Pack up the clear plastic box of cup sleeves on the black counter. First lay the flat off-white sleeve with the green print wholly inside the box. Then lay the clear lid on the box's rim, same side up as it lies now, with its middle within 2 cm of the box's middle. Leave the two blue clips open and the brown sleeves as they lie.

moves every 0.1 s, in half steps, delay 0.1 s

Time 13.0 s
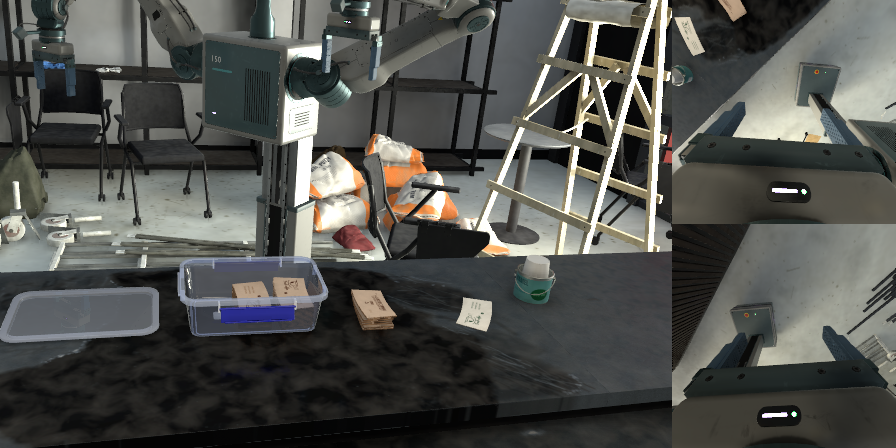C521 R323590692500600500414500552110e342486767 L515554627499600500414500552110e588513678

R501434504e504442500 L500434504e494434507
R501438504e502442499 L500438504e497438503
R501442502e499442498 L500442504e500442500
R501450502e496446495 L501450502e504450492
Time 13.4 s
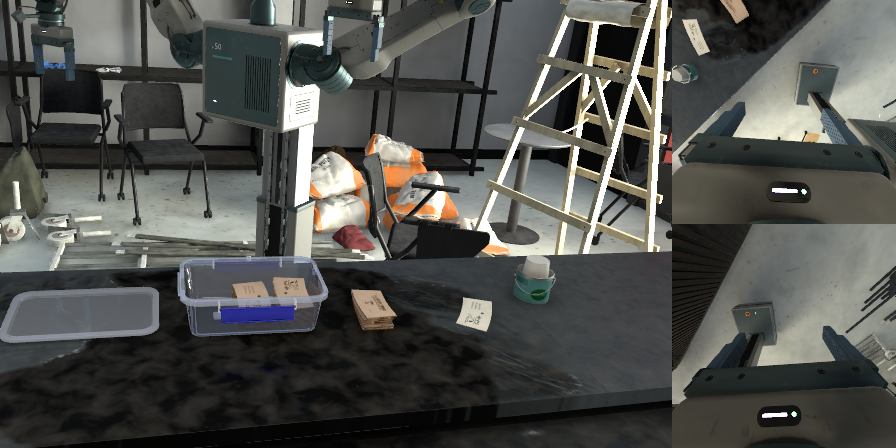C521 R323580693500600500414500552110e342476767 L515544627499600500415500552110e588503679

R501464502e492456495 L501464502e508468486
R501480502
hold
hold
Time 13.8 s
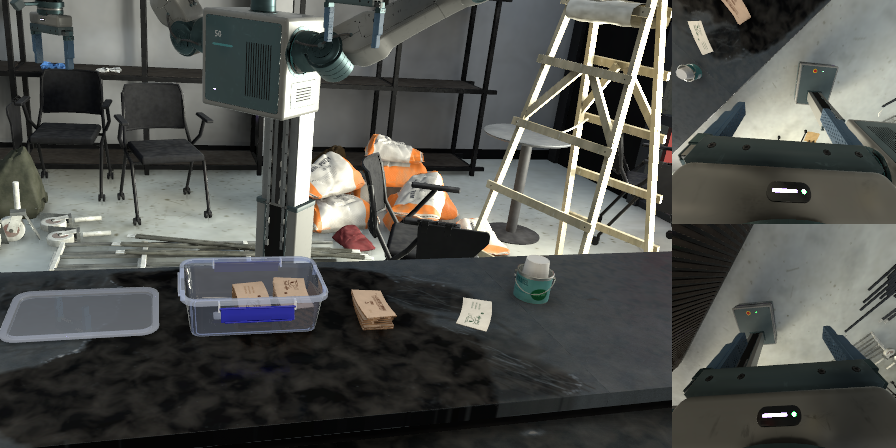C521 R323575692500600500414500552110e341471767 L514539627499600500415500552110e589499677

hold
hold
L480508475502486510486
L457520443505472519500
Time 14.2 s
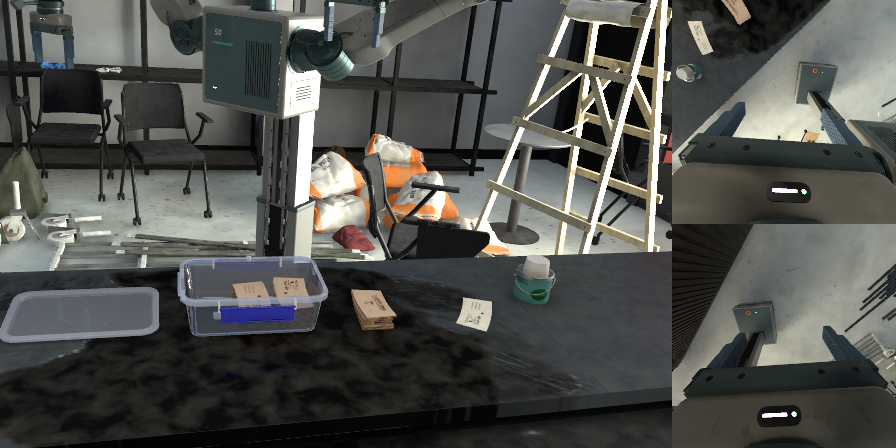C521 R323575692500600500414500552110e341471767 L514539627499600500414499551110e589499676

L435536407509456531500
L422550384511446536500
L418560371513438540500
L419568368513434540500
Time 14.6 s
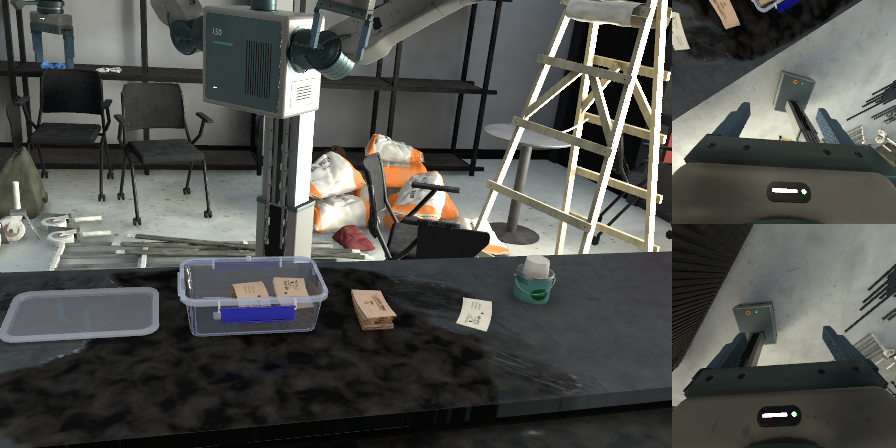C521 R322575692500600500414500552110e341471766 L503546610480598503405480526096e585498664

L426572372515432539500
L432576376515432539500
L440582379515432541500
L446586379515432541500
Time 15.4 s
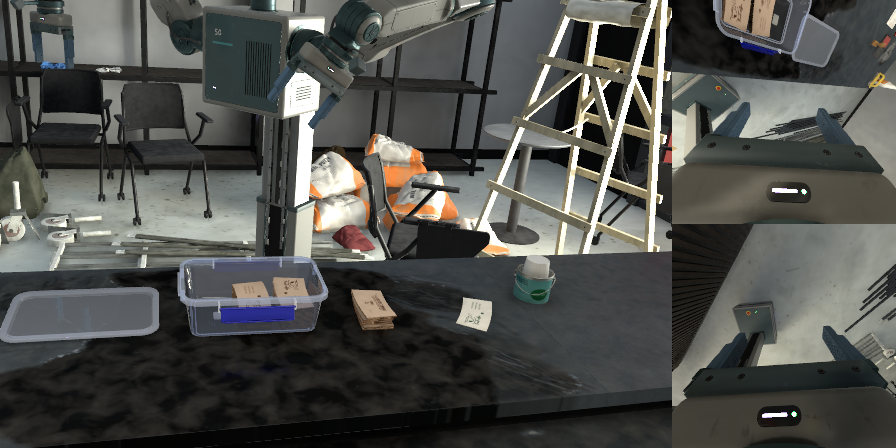C521 R323575692500600500414500552110e341471767 L485573570442581490431444453096e578510640

L487588402512432543500
L492582411510432543500
L500574419510434545500
L505568428509434546500
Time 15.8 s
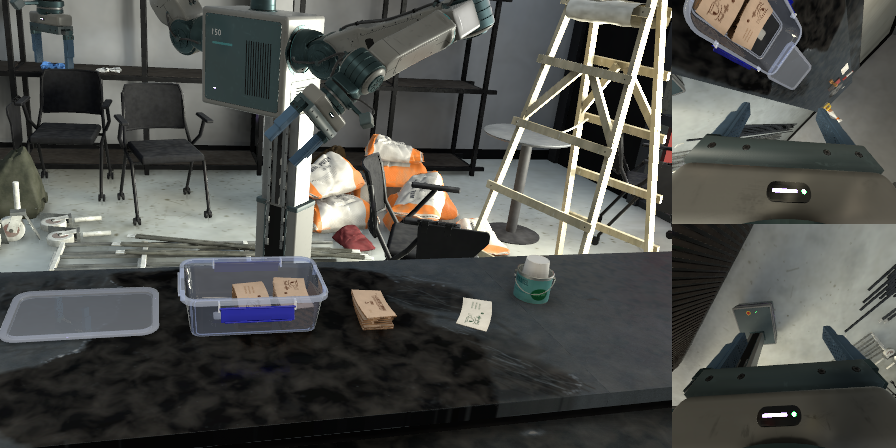C521 R323574692500600500414500552110e341471767 L483587555431567472467437430096e578519633

L514560435509434546500
L521554441509434546500
L528548449508432544500
L537542456508432544500
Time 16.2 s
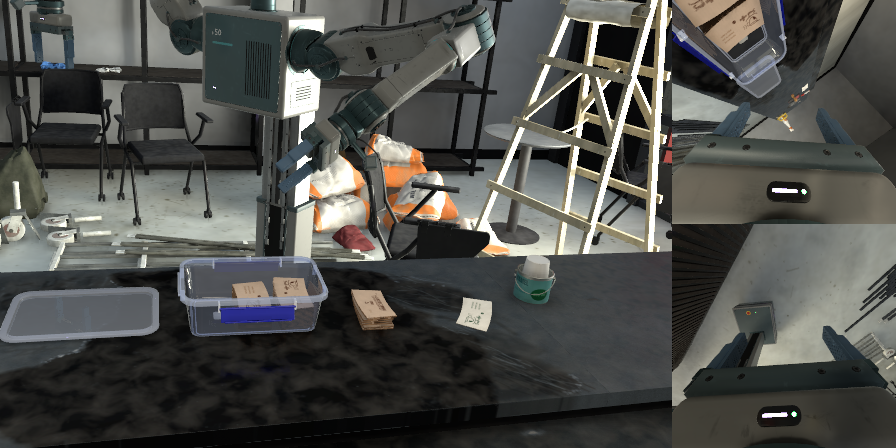C521 R323575692500600500414500552110e341471767 L485597544430551449511438422096e580529631

L545536466509432541500
L552532474511432541500
L559528482512432538500
L567528486514432537500
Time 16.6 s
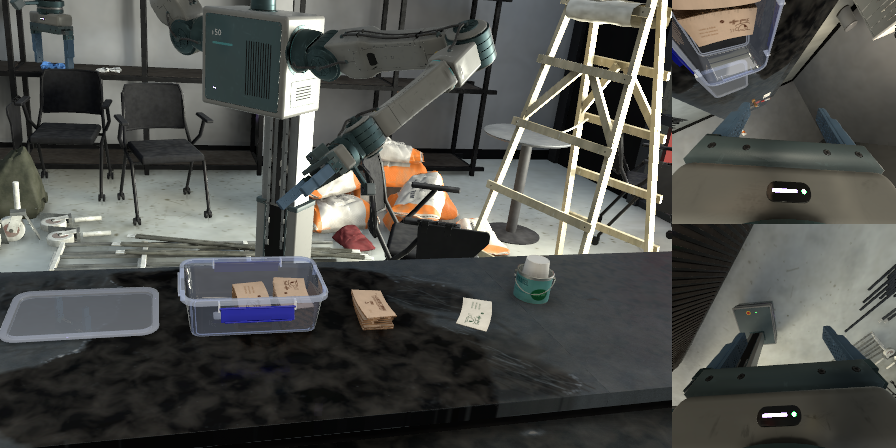C521 R323574692500600500414500552110e341471767 L493603538443540428552450431096e582536631

L572528492514432537500
L575526495517432539500
L578526503517432539500
L581524506517432539500
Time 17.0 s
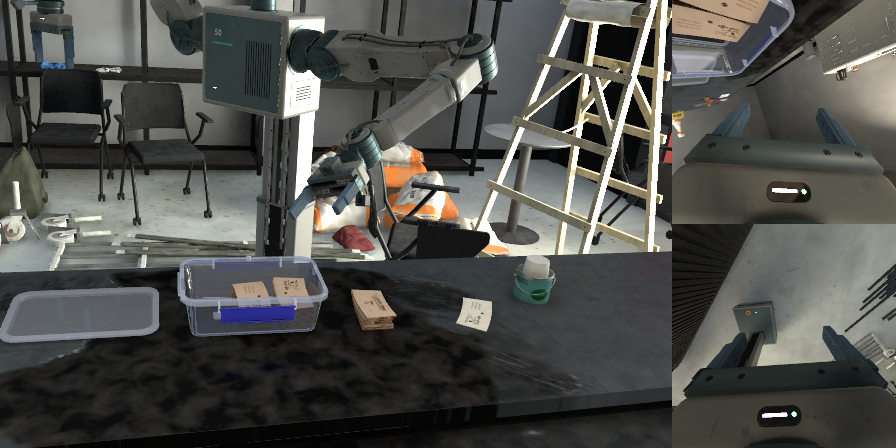C521 R323574692500600500414500552110e341471767 L504608537465537414583470453096e585544633

L584524509517432539500
L585524511517432539500
L590524513515432539500e516552520
L591526515514432537500e517558523
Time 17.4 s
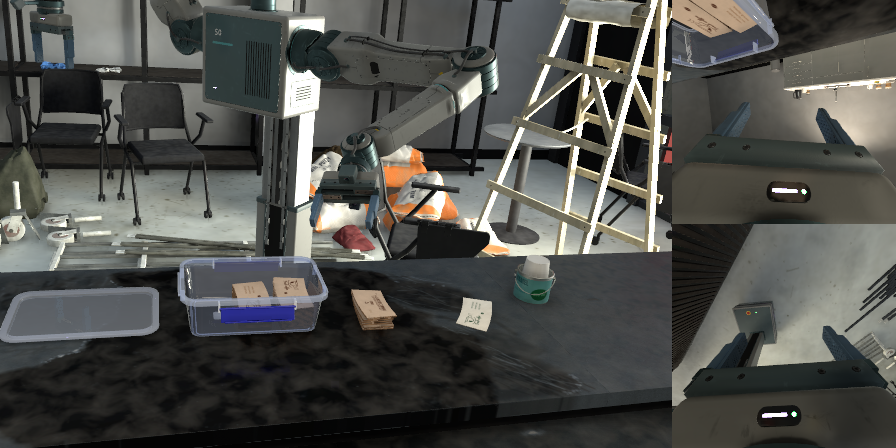C521 R323574692500600500414500552110e341471767 L517612537490540409599493486096e588550636

L591528520514432537500e513544517
L591530520514432537500e501502504
L591530521514432537500e496486495
L592530523514430537500e496488495
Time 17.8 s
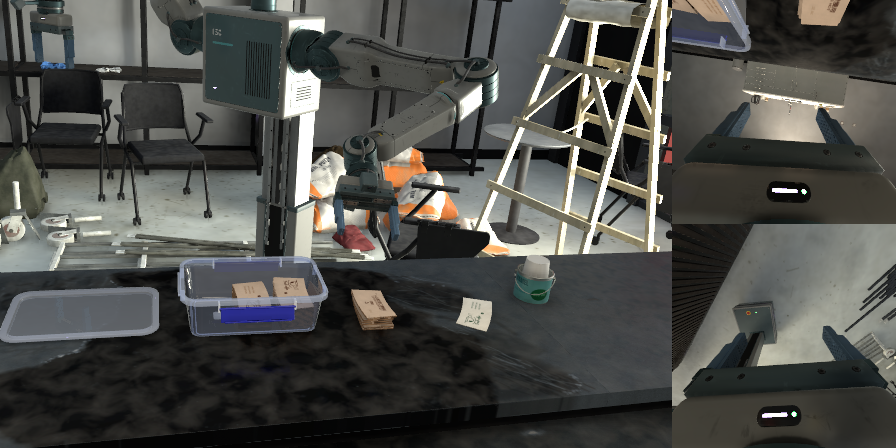C521 R323574692500600500414500552110e342471767 L532618540514548414596514524096e589555638

L592528523511430536500e504514505
L593528525511430534500e506526511
L591530528509430535500e507536512
L591530528509428535500e507538512
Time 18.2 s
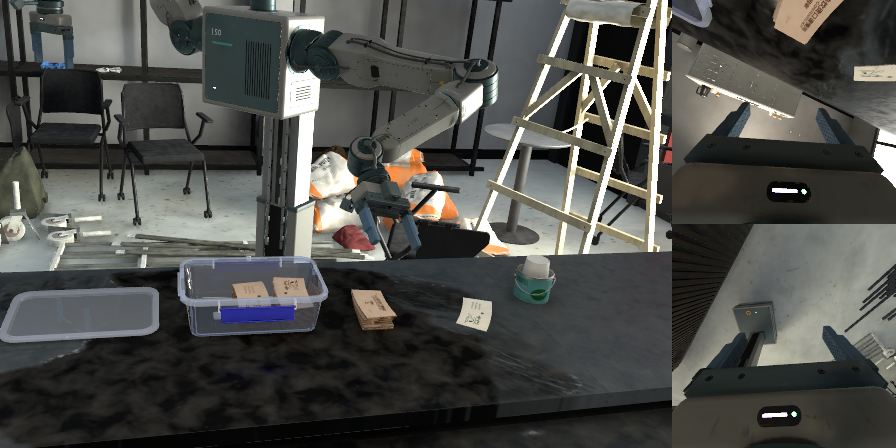C521 R323575692500600500414500552110e341471767 L546623543535559427575529559096e590557639

L588530529508428533500
L583530529508428533500
L580528530506428532500
L577528529506428532500
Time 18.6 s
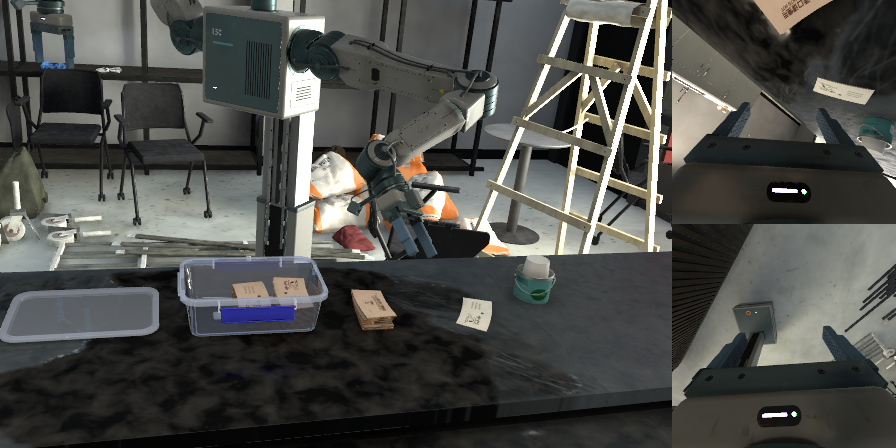C521 R323574692500600500414500552110e341471767 L559629547548570446540537584096e591564641

L573526528505428530500
L571526529505428530500
L566524529505426530500
L564524529505426530500
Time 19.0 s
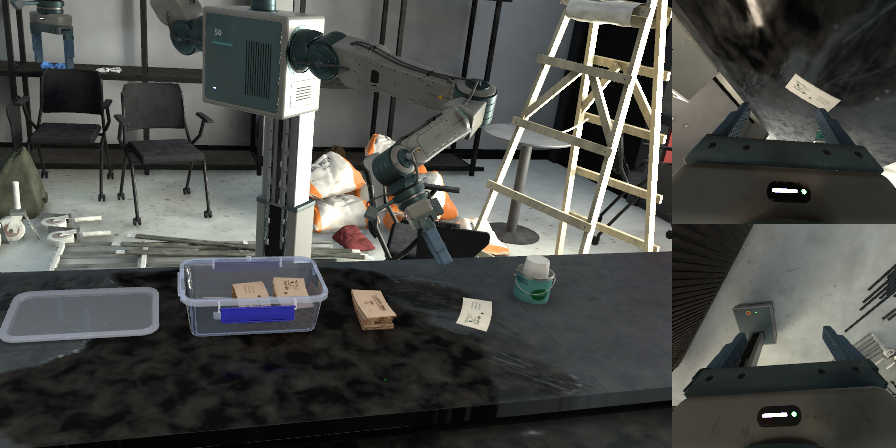C521 R323574692500600500414500552110e341471767 L571634550552580469497538592096e590569642

L557524528505426530500
L553522527505428530500
L548520525505428530500
L545518524506428532500
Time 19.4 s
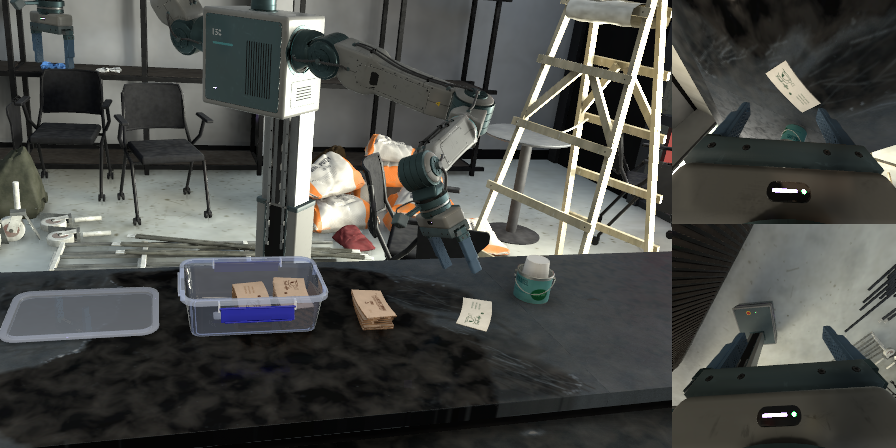C521 R323574692500600500414500552110e341471767 L580638554545589492454531583096e589574641

L541518523506428532500
L538518522506428532500
L533516520506428532500
L529514519506430532500
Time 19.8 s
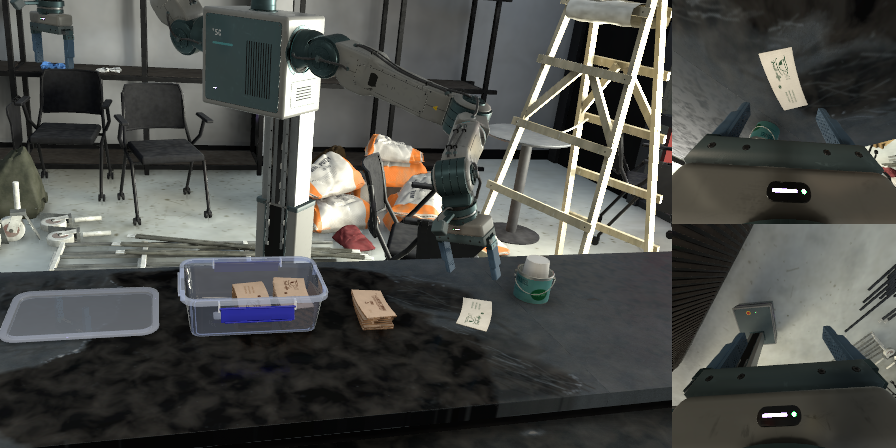C521 R323574692500600500414500552110e341471767 L586642557528596510421517559096e587578640

L523510515507438530500
L516508513505448526500
L510504509504466518500
L505500507
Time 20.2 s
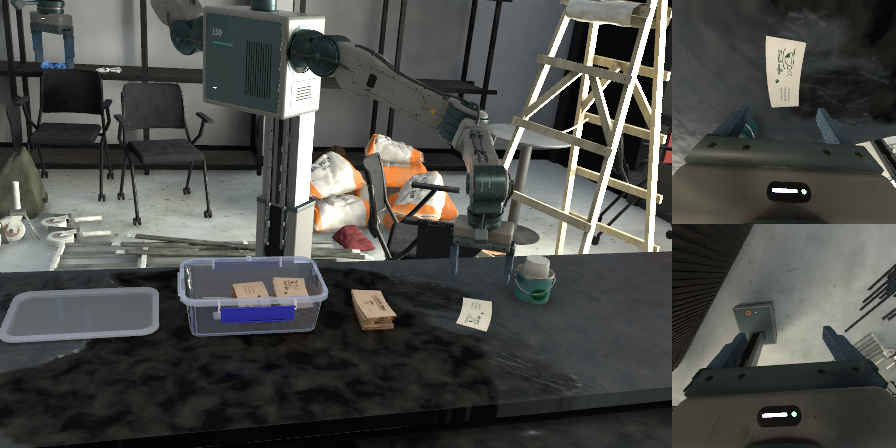C521 R323574692500600500414500552110e341471767 L589644558508598519405502532096e585581639

hold
hold
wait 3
L500496504
L498494507
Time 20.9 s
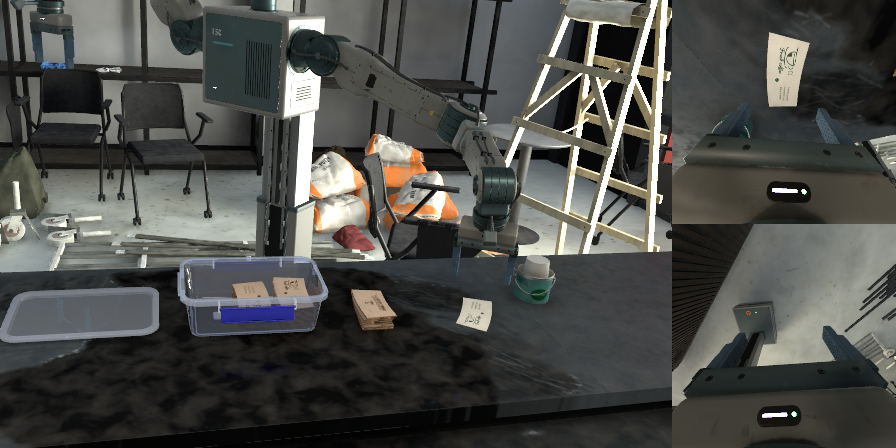C521 R323574692500600500414500552110e341471767 L589644559506598520404500529096e585582638

hold
hold
hold
L500494504
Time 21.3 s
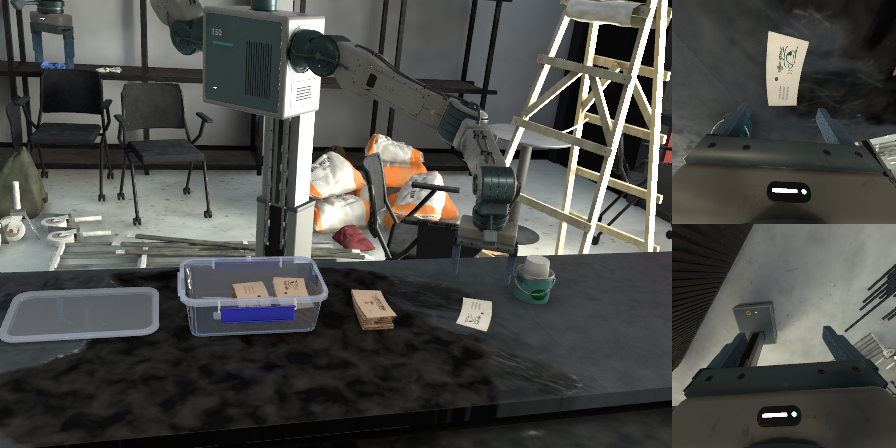C521 R323574692500600500414500552110e341471767 L589644559506598520404500529096e585581639

hold
hold
L501518504
L502546506
L505574507
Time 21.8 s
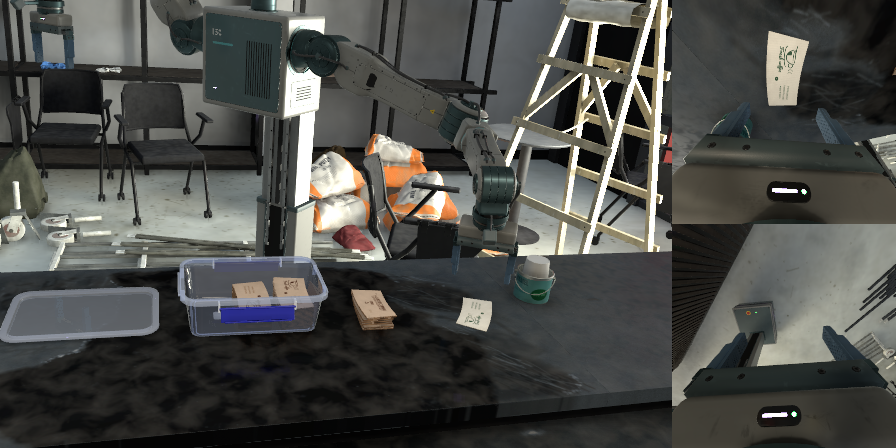C521 R323574692500600500414500552110e341471767 L589645559506598520404500529096e585582639

L505586507
L504578505
L501562504
L500540504
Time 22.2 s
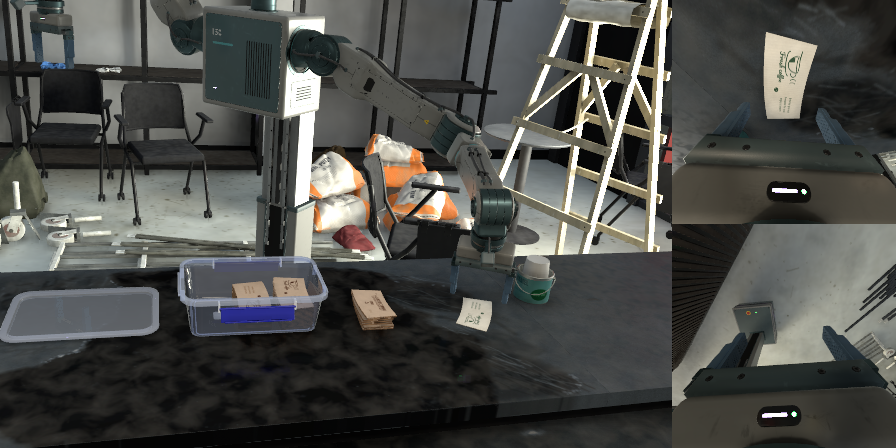C521 R323574692500600500414500552110e341471767 L590658559506598520404500529096e581592638

hold
hold
hold
hold
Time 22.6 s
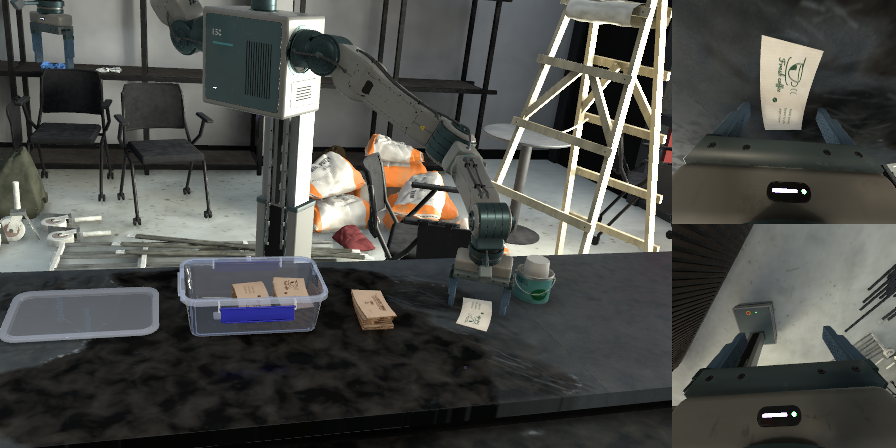C521 R323574692500600500414500552110e341471767 L590662560506598520404500529096e580594638

hold
L499498503
L499502503
L499506503
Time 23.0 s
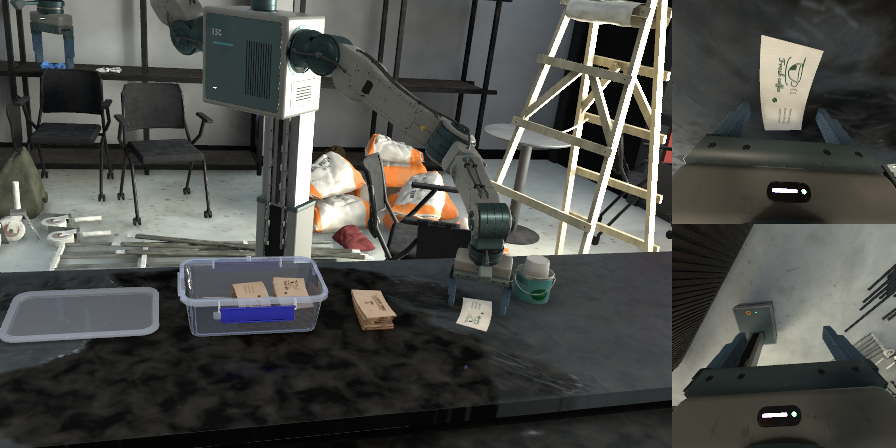C521 R323574692500600500414500552110e341471767 L590663560506598520404500530096e580594638

L499496503
hold
hold
hold
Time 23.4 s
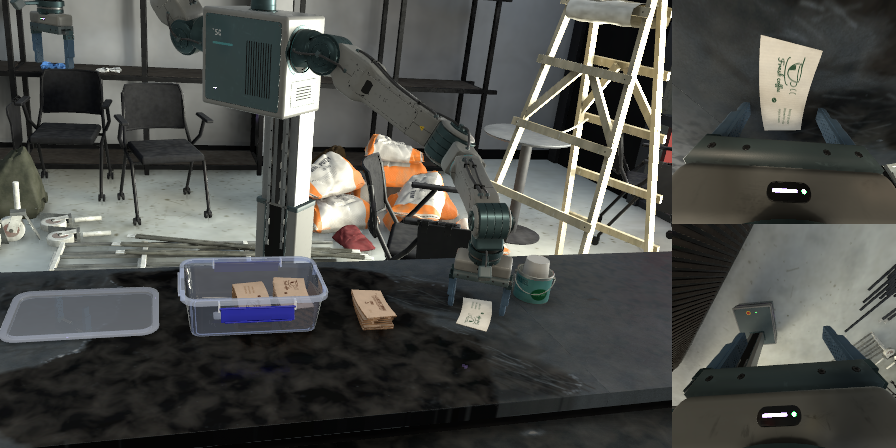C521 R323575692500600500414500552110e341471767 L590663560506598520404500530096e579594638

hold
hold
L500496504498500501467
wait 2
L499496503
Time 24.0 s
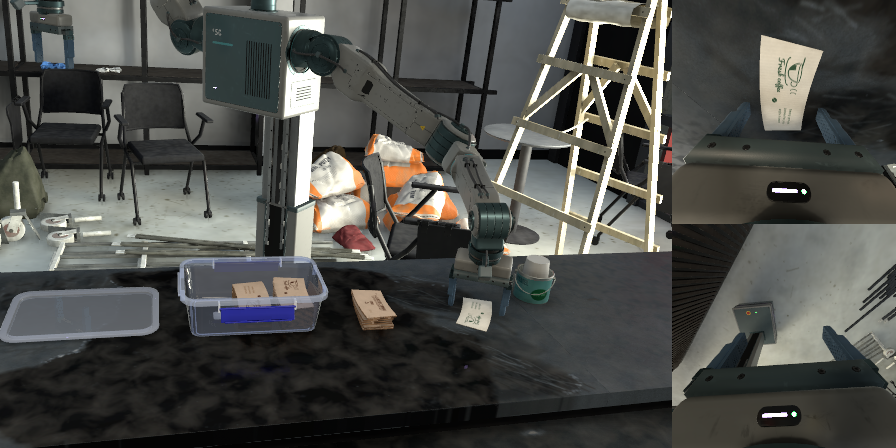C521 R323574692500600500414500552110e341471767 L590663560506598519404500530084e580593639

hold
hold
L496486501500506500500
L492464501500516500500
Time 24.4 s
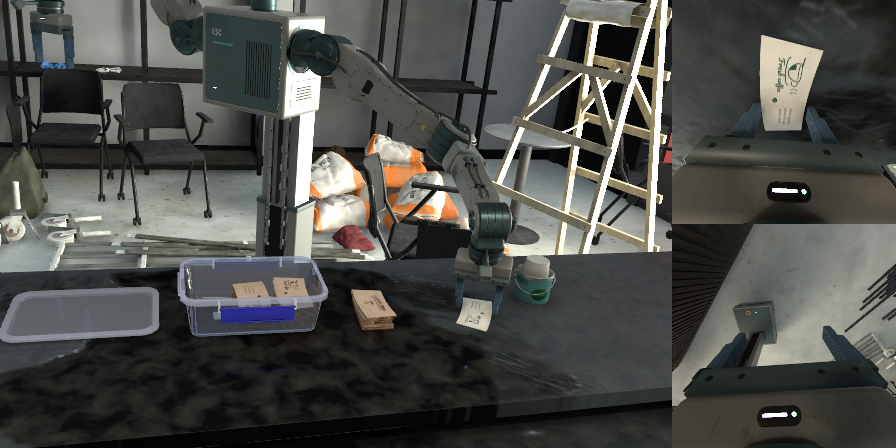C521 R323574692500600500414500552110e341471767 L590662560506598519405500530065e580593638

L479442495498532501500
L463426486496552501500
L443422479494566502500
L426424474494574502500
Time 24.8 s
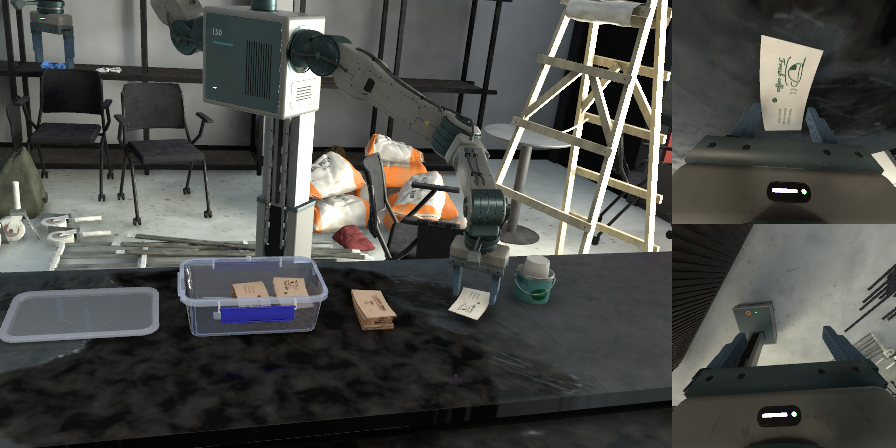C521 R323574692500600500414500552110e341471767 L585653557510598516414500552065e583588639

L414430470494578502500
L406438465496580500500
L400446461496580500500
L394452461496580500500
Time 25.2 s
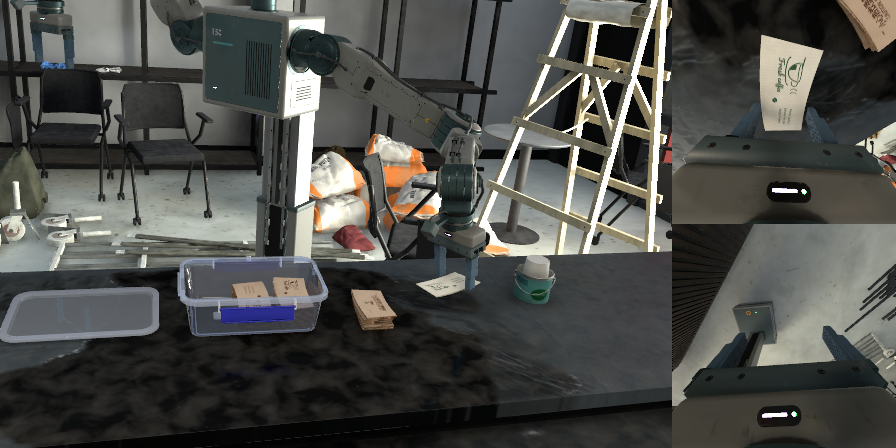C521 R323574692500600500414500552110e341471767 L571643551515599508444502583065e580589637

L389456460496580500500
L383462461495580498500
L378466460495580498500
L372472460494580496500
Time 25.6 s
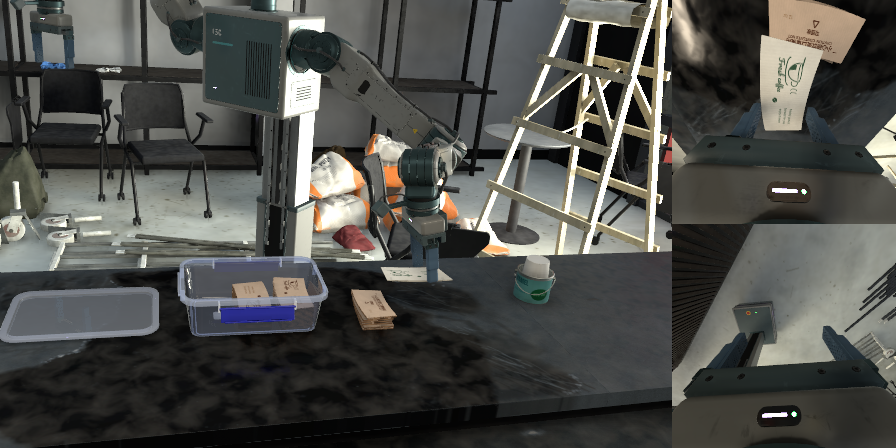C521 R323574692500600500414500552110e342471767 L553637544517599498486505599065e570599631

L368476462496580495500
L363480464496580495500
L359484465499580496500
L357488466499580496500
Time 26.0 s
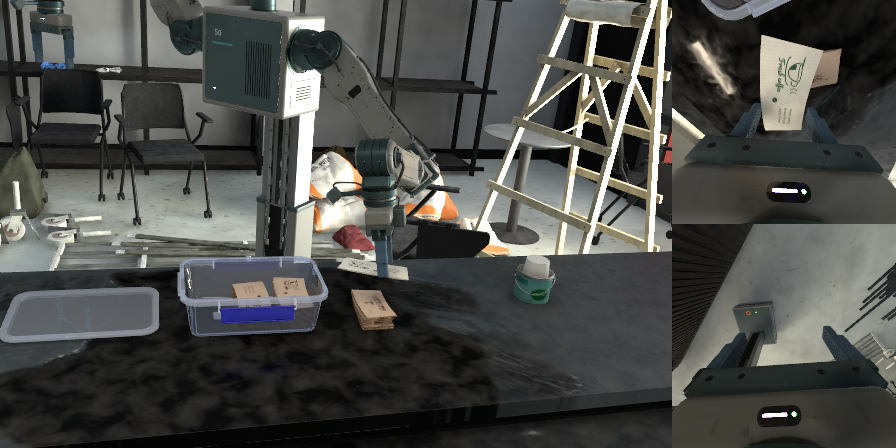C521 R323574692500600500414500552110e342471767 L531634538516598488530506595065e554609624

L354490469499582496500
L351494472498582494500
L347496478500582494500
L344500483502580493500
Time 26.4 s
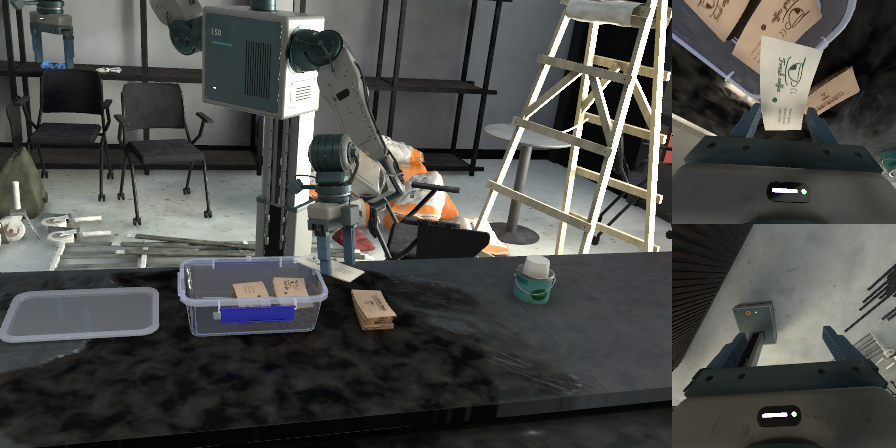C521 R323574692500600500414500552110e342471767 L508633533512598482569505572065e533617619

L345502490502578495500
L349504497504576494500
L368504502505566496500
L394504508505554496500
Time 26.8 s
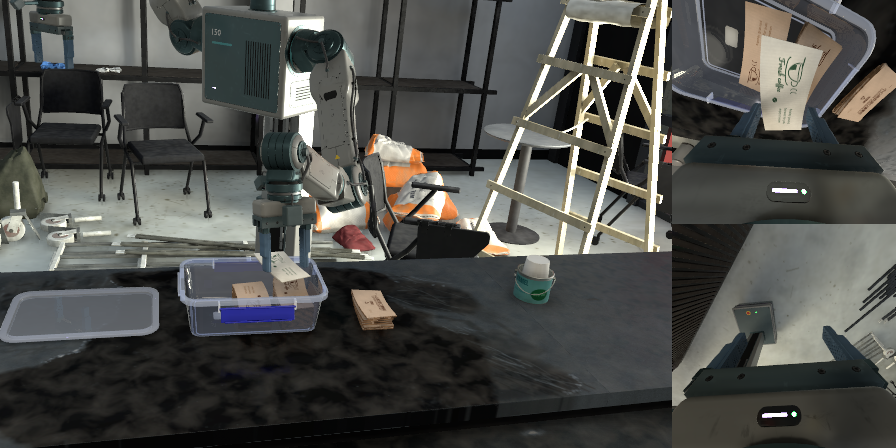C521 R322575692500600500414500552110e342471767 L483634531507598480592501538065e513620617

L429502510504536499500
L462500508
L485498506500508500500
hold
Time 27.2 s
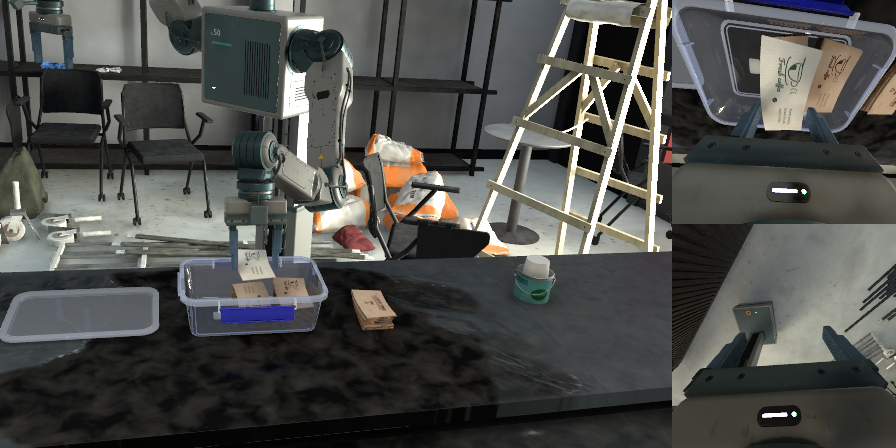C521 R322575692500600500414500552110e341471767 L474634532505598480597500523065e505621617

L501498502
hold
hold
hold
L503498501
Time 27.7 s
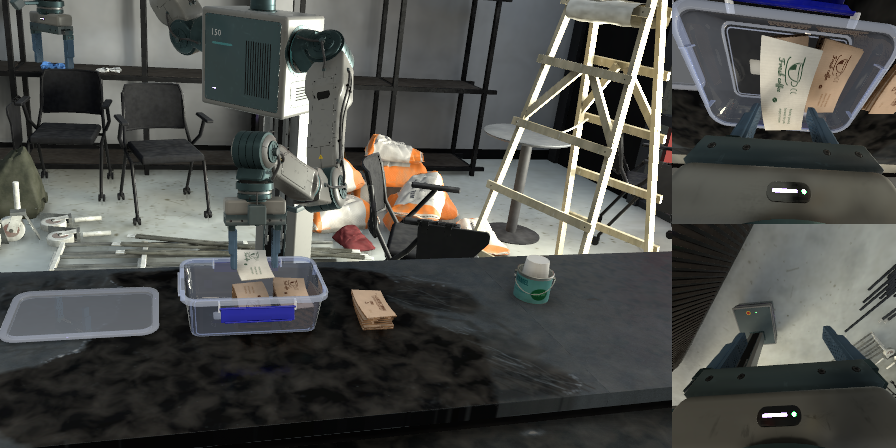C521 R322575692500600500414500552110e341471767 L474634532505598480597500523065e505621617

hold
L504498500
hold
hold
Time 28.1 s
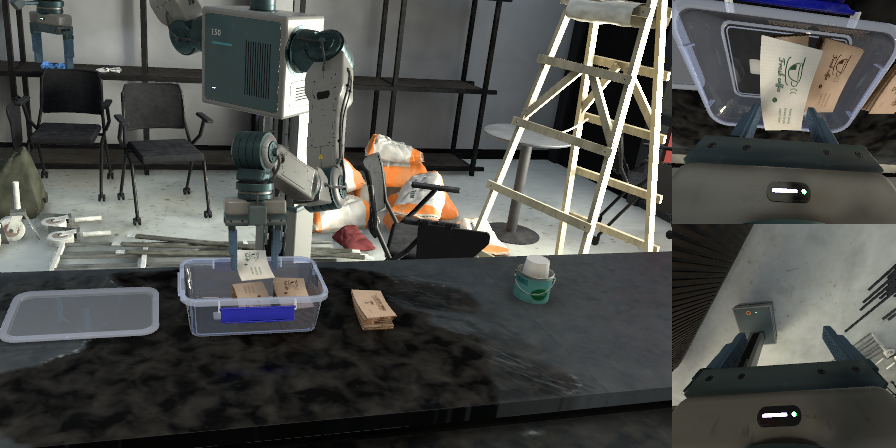C521 R323575692500600500414500552110e342471767 L474634532505598480597500523065e505621617

hold
L493522498
L486548497
L486574497
L491582499
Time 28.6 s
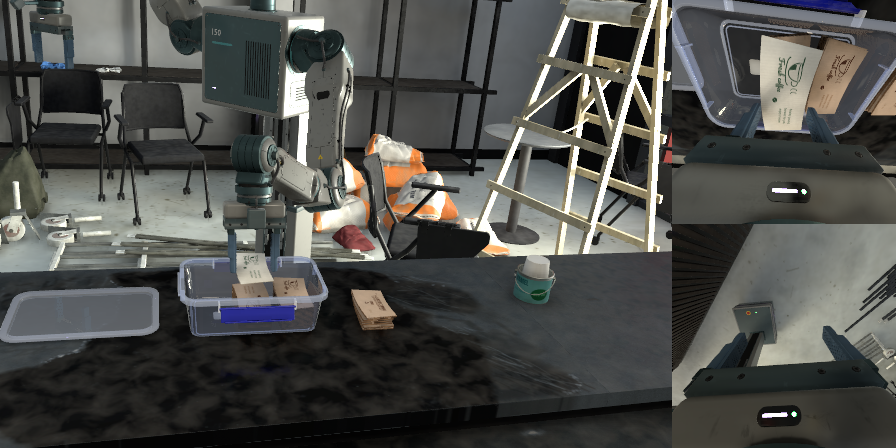C521 R323575692500600500414500552110e342471767 L473639531505598480597500523065e504622619

L498576501
L501560502
L503536501
hold
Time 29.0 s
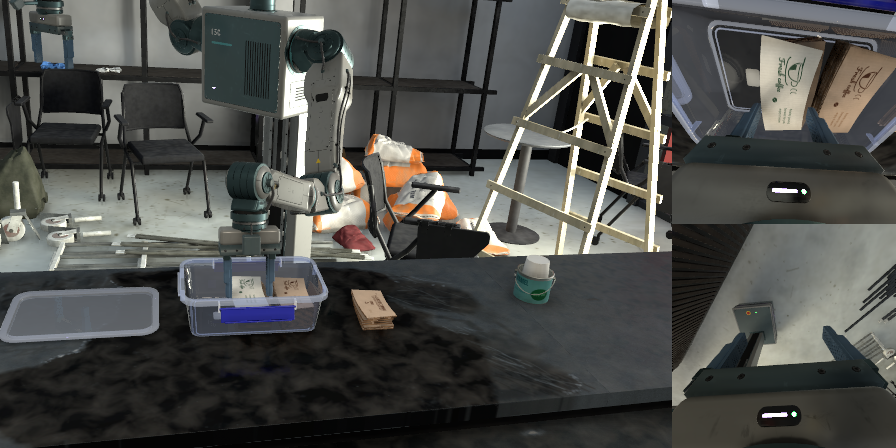C521 R322575692500600500414500552110e341471767 L472651531505598480597500523065e504625621

hold
hold
hold
hold
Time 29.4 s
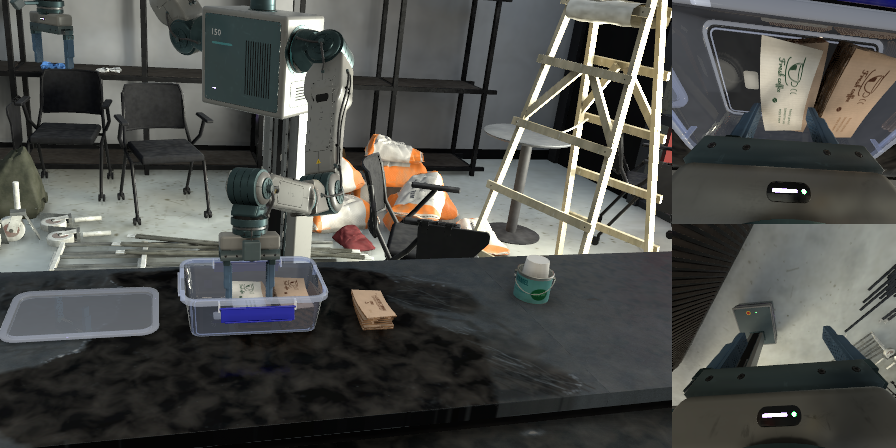C521 R322575693500600500414501552110e341471767 L472652531505598480597500523065e504626622

L503498501
hold
hold
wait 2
L501498502
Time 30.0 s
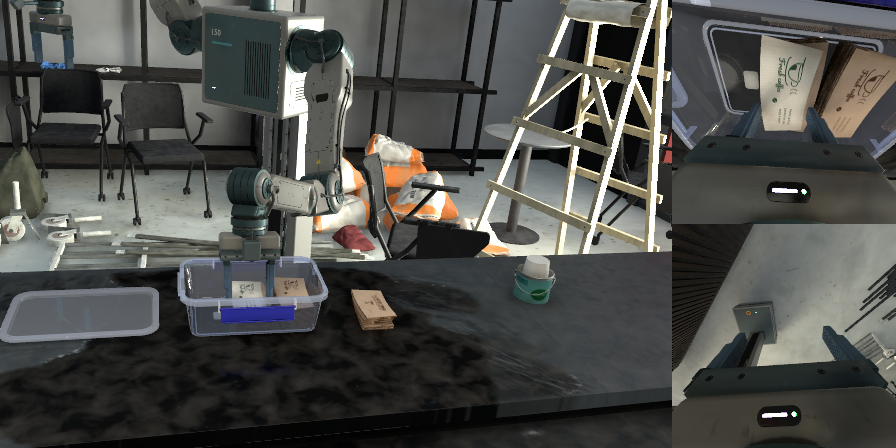C521 R322575692500600500414500552110e342471767 L472652531505598480597500523065e504625621

hold
hold
L501498502500500500511
hold
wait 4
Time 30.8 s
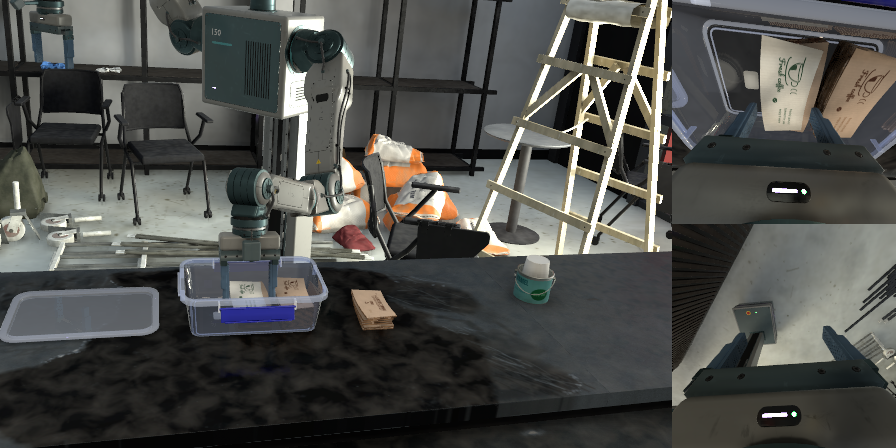C521 R322575692500600500414500552110e342471767 L472652531505598480597500523076e504626621

L501492502
L501468504
L497440503501498502462
L481410501502488506500
L457398499505474509500
